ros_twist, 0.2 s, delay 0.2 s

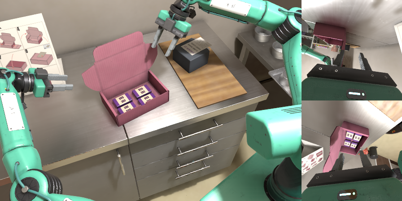R 625 -113 209, 3 53 -85, -93 -30 -22, 50. L 768 216 135, -7 -86 -50, 100 -8 0, 48. Base. Camera 48 333 786, 54 -36 -76, -60 -80 -4

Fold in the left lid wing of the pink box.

right_twist: {linear: {x: 0.129, y: 0.002, z: 0.018}, angular: {x: 0.51, y: 0.49, z: -0.60}}
right_gripper: {position: 0.045}
left_twist: {linear: {x: 0.000, y: 0.000, z: 0.000}, angular: {x: 0.00, y: 0.00, z: 0.00}}
left_gripper: {position: 0.048}
cmd_vel: {linear: {x: 0.000, y: 0.000}, angular: {z: 0.00}}
